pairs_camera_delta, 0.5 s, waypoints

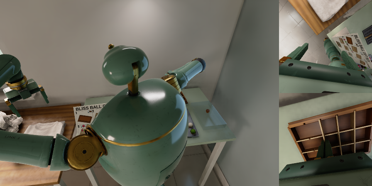R 248 22 1347, 3 75 66, 99 -12 10, 2. L -487 64 699, 3 79 61, 69 -46 56, 110. Base. Camera 891, -3 -79 -61

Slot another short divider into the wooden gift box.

R: position x=+1 y=+10 z=+8 rotation rx=+0.0 ry=+0.0 rz=+0.0 grip=-2 | L: position x=+0 y=+0 z=+0
